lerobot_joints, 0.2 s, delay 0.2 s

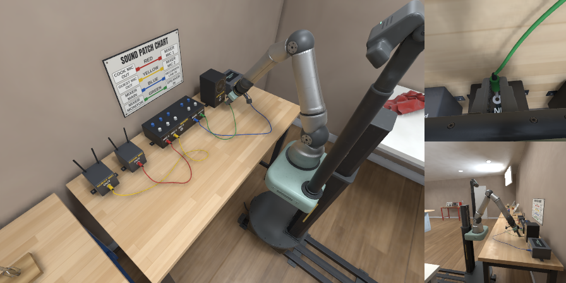R joints 14 26 1 120 52 8 -64, 573 -98 50, 50 1 -87, -1 100 0, 12. Torso joints 504. Base. Camera -26 799 878, 42 -52 -74, -77 -63 1
{"j1.pos": 13.9, "j2.pos": 25.8, "j3.pos": 0.8, "j4.pos": 120.0, "j5.pos": 52.0, "j6.pos": 8.3, "j7.pos": -63.6, "grip.pos": 11, "t1.pos": 503.8, "forward.pos": 0.0, "left.pos": 0.0, "turn_left.pos": 0.0}

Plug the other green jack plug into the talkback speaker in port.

{"j1.pos": 8.8, "j2.pos": 27.8, "j3.pos": -4.4, "j4.pos": 116.2, "j5.pos": 49.5, "j6.pos": 10.6, "j7.pos": -59.5, "grip.pos": 0, "t1.pos": 503.9, "forward.pos": 0.0, "left.pos": 0.0, "turn_left.pos": 0.0}
